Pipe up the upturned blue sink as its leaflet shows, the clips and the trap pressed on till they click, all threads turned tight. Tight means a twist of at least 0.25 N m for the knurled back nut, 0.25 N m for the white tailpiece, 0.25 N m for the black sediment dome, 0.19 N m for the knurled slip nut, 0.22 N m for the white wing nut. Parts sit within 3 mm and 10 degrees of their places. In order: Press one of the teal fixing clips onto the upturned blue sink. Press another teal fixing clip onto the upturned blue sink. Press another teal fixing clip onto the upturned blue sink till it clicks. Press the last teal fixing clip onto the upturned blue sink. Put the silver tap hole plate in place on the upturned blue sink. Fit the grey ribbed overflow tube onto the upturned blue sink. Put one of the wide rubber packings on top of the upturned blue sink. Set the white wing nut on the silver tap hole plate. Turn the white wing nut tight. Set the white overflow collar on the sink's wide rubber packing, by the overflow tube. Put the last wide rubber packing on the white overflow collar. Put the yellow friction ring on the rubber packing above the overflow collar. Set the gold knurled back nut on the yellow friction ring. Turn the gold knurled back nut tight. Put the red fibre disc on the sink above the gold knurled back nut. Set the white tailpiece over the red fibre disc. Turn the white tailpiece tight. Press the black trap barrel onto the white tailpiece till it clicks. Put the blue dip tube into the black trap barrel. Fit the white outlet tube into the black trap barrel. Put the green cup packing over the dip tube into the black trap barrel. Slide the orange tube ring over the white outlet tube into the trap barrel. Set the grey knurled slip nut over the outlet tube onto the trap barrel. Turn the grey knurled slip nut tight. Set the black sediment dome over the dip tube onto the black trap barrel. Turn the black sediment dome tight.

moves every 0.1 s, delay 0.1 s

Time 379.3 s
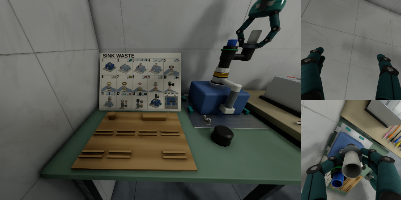C529 R602500370500600501548501412045t500469645i512530647m488531646e615451297 L462347279423509564521597511126t500575645i512426647m488426647e494415241 E473529

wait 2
Rt500506499i500494499m500494499
Rt500499500i500499500m500499500
Rt500499500i500502500m500501500
R499501500500500500500t500498500i500503500m500503500
Rt500497500i500503500m500503500
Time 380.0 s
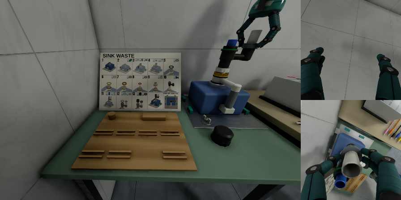C529 R601500370500600501547501412049t500467645i512533647m488533646e615452297 L462347279423509564521597511126t500575645i512426647m488426647e494415241 E473529

Ri500502500
R500499500m500501500
Ri500502500
R500500500500487500500t500499500i500501500
R500500500500465500500
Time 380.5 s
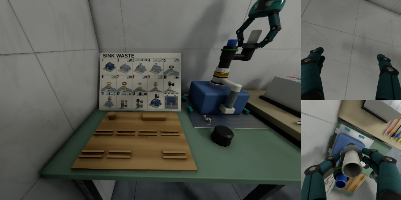C529 R601500370500600501553501415054t500464645i512535647m488535646e615451297 L462347279423509564521597511126t500575645i512426647m488426647e494415241 E473529

R500500500499450500500
R500500500499446499500e499499500
R500501500500445499500
R500500500500445500500
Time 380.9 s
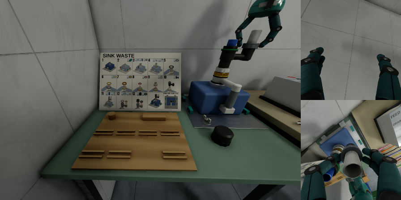C529 R601500370500600501595500467054t500464645i512535647m488535646e615451297 L462347279423509564521597511126t500575645i512426647m488426647e493415241 E473529

R500500500499445500500
R500500500499445500500
R500500500500444500500
R500500500500445500500
